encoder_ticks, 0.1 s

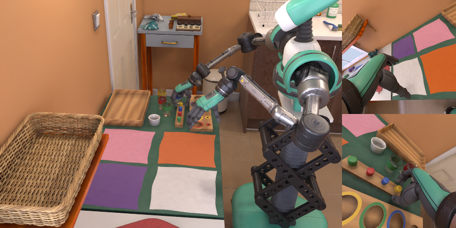R joints 64 52 -81 100 35 -55 61, 549 -198 820, 1 0 -100, 100 1 1, 40, tips 15 19 124, 24 74 125, 6 74 125, -10 40 66, -21 39 59. L joints 27 77 -11 135 55 -89 61, 426 305 1034, 0 0 -100, -95 -30 0, 96, tips 15 12 123, 21 -106 124, 4 -106 125, -13 -107 122, -28 -104 102. Torso joints 276. Base. Camera 437 1499 1782, 8 -85 -52, -99 -10 1
2775,2641,1127,3182,2450,1418,2748,40,15,19,124,24,74,125,6,74,125,-10,40,66,-21,39,59,2351,2921,1918,3583,2673,1034,2744,96,15,12,123,21,-106,124,4,-106,125,-13,-107,122,-28,-104,102,276,0,0,2048

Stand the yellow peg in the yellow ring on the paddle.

2774,2642,1128,3183,2447,1422,2750,40,15,19,124,24,74,125,6,74,125,-10,40,66,-21,39,59,2352,2921,1918,3583,2673,1034,2744,96,15,12,123,21,-106,124,4,-106,125,-13,-107,122,-28,-104,102,276,0,0,2048
